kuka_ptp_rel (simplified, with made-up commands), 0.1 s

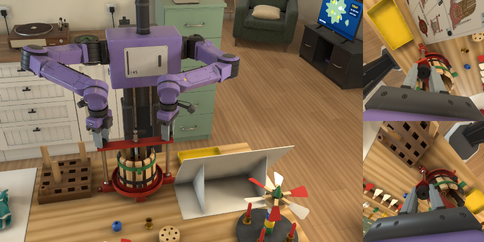R joints 114 49 67 99 -45 -101 24, 522 -232 247, 1 -1 -100, -79 61 -1, 30. L joints 94 18 91 82 -49 -113 -26, 525 18 246, 1 0 -100, 79 -61 1, 31. Torso joints 796. Base. Camera 1557 -207 1019, -80 22 -56, 24 97 3

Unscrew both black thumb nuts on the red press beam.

R: PTP_REL {A1 -1.53, A2 0.33, A3 1.92, A4 0.00, A5 -0.40, A6 -1.11, A7 -11.31}
R: GRIP(0.6)
L: PTP_REL {A1 1.49, A2 -0.16, A3 -1.92, A4 -0.06, A5 0.76, A6 1.63, A7 11.02}
L: GRIP(0.0)
